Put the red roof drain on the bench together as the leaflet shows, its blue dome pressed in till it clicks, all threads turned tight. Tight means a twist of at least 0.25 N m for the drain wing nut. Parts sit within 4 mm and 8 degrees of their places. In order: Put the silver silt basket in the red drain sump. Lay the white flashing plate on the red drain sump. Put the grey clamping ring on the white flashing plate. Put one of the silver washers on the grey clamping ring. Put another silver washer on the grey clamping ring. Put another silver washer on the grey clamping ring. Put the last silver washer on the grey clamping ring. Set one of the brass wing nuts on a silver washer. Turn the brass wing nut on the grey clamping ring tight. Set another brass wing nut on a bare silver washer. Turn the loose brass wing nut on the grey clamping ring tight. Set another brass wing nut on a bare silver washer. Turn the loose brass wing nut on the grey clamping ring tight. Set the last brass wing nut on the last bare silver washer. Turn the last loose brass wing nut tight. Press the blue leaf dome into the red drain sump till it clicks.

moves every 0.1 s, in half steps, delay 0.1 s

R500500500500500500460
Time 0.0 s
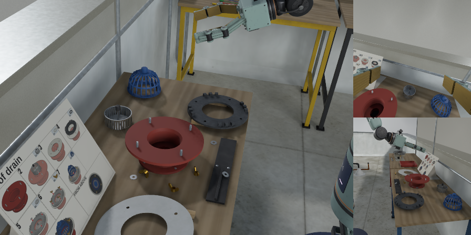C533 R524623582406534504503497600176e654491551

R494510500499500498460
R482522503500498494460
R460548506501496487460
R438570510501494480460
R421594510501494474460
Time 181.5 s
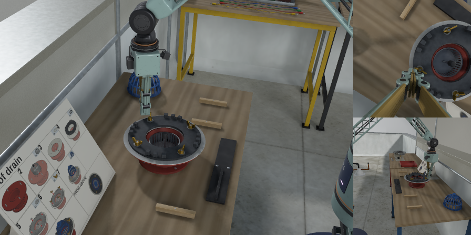C533 R486696566501600500522500402000e575538550

R565498478
R543498450502504499500
R510500439501504497500
R479500437500506496500
R449500455
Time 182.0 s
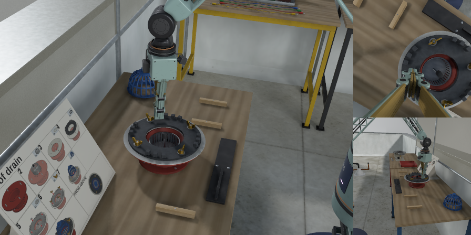C533 R497695558499600500518501402000e583530547

R430502479499504498500
R429502509498504501500
R442502538498506501500
R471502555
R502502563499504503500
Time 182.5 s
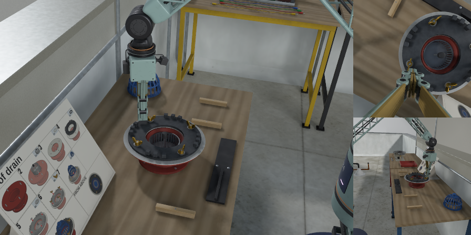C533 R482695558502600500513500401000e574538545

R537502555499504503500
R562498537501506502500
R570498506
R568498475503504501500
R544500452502504499500
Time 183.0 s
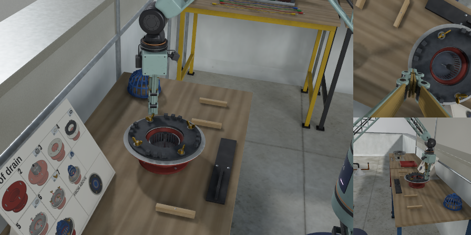C533 R494696567500600500509500400000e579534551

R515500437501506497500
R480500441
R450500452499504498500
R436502481499504498500
R434504511497504499500
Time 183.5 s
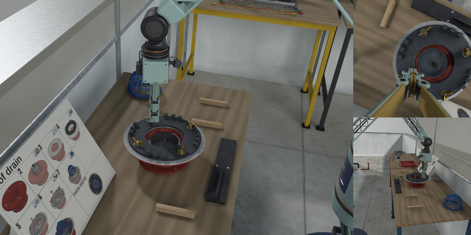C533 R491696554501600501504501400000e580532543

R452500526498504501500
R476498517
R496486500
R500472496
R506470504501500502526
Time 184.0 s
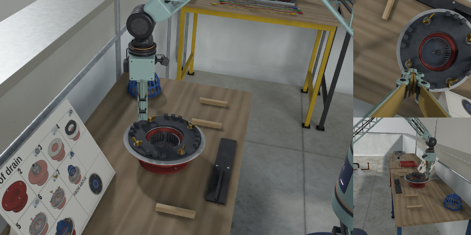C533 R483694556501600500502500400000e574538545

R515482512
R524498519
R531504521
R527502516
hold
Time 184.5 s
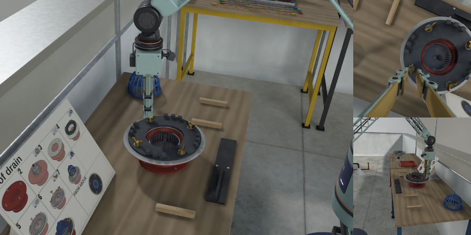C533 R489691560500600500502500400026e579533546

hold
hold
hold
R500506500
R503514501
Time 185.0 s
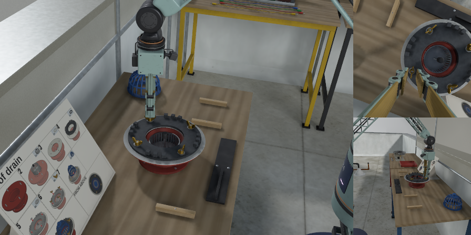C533 R490691560501600500502500400026e580532547

R503518501
R503516501
R500510500
hold
hold
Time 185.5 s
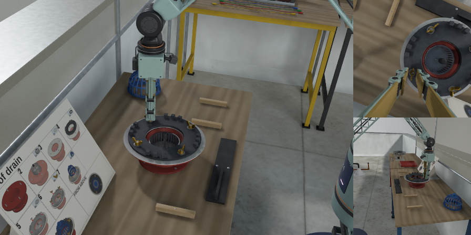C533 R490695560501600500502500400026e578534547

R502500499500500500474
hold
R500500500
hold
hold
hold
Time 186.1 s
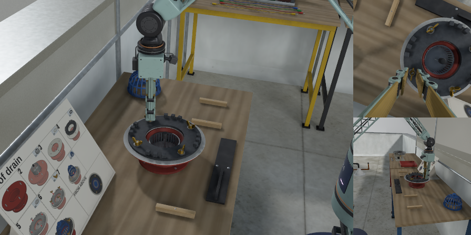C533 R490695560501600500502500400025e578534547

hold
hold
hold
hold
R500500500500518500500
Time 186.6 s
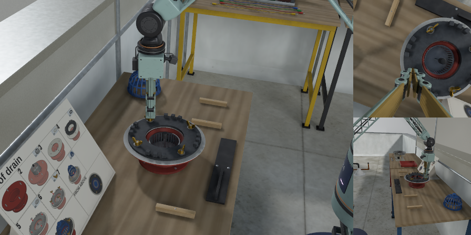C533 R490695560501600500502500400003e578534547

R500500500500550500500
R500500500500576500500
R501500502500584500500
R501500502500584500500
R501500502500586500500
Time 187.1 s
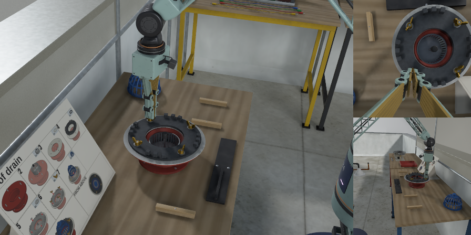C533 R490695560501600500451500413003e578534547

R501500502502586499500
R501500502502584499500
R501500502500576500500
R501500502500568500500
R501500502500546500500
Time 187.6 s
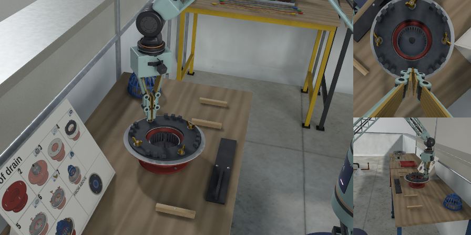C533 R490695560500600499406500466003e578534547

R501500504501522497500
hold
hold
R500500500500500500500
hold
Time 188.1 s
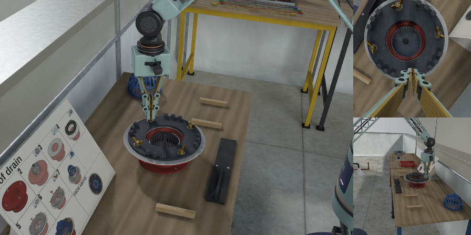C533 R490695560501600499402501479003e578534547

hold
hold
hold
R500500500
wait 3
R500500500500500500520
hold
hold
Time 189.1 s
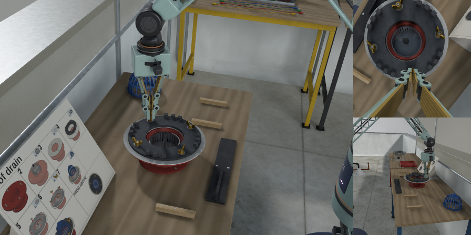C533 R490695560501600499402501479004e578534547

hold
hold
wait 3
R501490502500502500500
R501480504500504500500
R501462508500506500500
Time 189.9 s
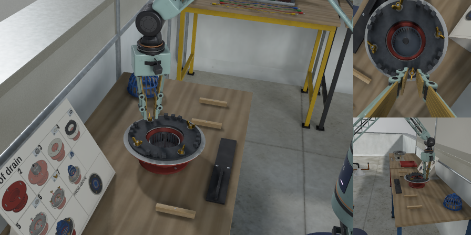C533 R490694560501600499402501480026e578534547

R499454515499508503500
R497454539493522505500
R495468568490538508532
R490486602485556512500
R491496620482568515500
